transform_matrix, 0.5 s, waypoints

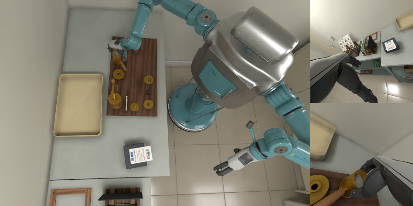R 423 -511 99, 1 -2 -100, 31 -95 2, 54, tips 14 10 124, 22 79 125, 4 79 125. L 441 279 337, 0 0 -100, -100 0 0, 96, tips 15 12 123, 21 -106 124, 4 -106 125. Base. Camera 725 49 1142, -25 -17 -95, -76 65 9
right matrix: 0.952 0.305 0.006 0.423 0.305 -0.952 -0.016 -0.511 0.001 0.018 -1.000 0.099; gripper: 0.054; thumb: 0.014 0.010 0.124; index: 0.022 0.079 0.125; middle: 0.004 0.079 0.125
left matrix: 0.001 -1.000 -0.001 0.441 -1.000 -0.001 -0.001 0.279 0.001 0.001 -1.000 0.337; gripper: 0.096; thumb: 0.015 0.012 0.123; index: 0.021 -0.106 0.124; middle: 0.004 -0.106 0.125
base: 0.000 0.000 0.000

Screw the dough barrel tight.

right matrix: 0.735 0.678 0.006 0.422 0.678 -0.735 -0.009 -0.509 -0.001 0.011 -1.000 0.102; gripper: 0.069; thumb: 0.015 0.004 0.124; index: 0.021 0.089 0.125; middle: 0.004 0.088 0.125
